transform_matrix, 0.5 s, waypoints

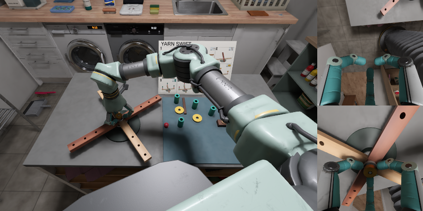R 535 -28 68, 0 0 -100, -98 -21 0, 35, tips 0 -25 132, 22 13 133, -22 13 132. L 382 320 294, 0 0 -100, 3 -100 0, 22, tips 0 19 133, 17 -10 133, -16 -10 133. Base. Head -24 50. Camera 97 -29 632, 59 -26 -77, -40 -92 0
right matrix: 0.211 -0.978 -0.004 0.535 -0.978 -0.211 0.002 -0.028 -0.002 0.003 -1.000 0.068; gripper: 0.035; thumb: 0.000 -0.025 0.132; index: 0.022 0.013 0.133; middle: -0.022 0.013 0.132
left matrix: 1.000 0.026 0.000 0.382 0.026 -1.000 -0.004 0.320 0.000 0.004 -1.000 0.294; gripper: 0.022; thumb: 0.000 0.019 0.133; index: 0.017 -0.010 0.133; middle: -0.016 -0.010 0.133
base: 0.000 0.000 0.000
head: -0.413 0.871

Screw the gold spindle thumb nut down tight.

right matrix: 0.993 -0.118 -0.002 0.535 -0.118 -0.993 0.004 -0.028 -0.003 -0.004 -1.000 0.068; gripper: 0.034; thumb: 0.000 -0.026 0.132; index: 0.022 0.012 0.133
left matrix: 1.000 0.024 0.001 0.382 0.024 -1.000 -0.005 0.320 0.001 0.005 -1.000 0.295; gripper: 0.023; index: 0.017 -0.009 0.133
